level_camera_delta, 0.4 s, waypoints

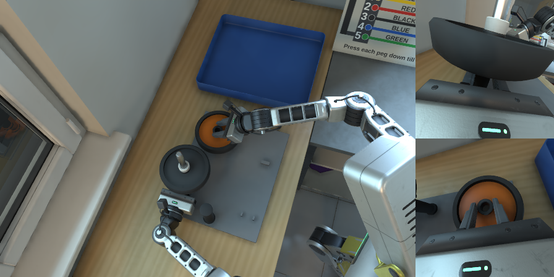R -73 1170 585, -67 71 23, 32 0 95, 35. L -175 1165 424, 33 -1 94, 94 0 -33, 32. Base. Camera 1246, -8 90 42, 100 9 0

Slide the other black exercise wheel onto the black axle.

R486355476499489501465 L500502500500500500468 B500500500
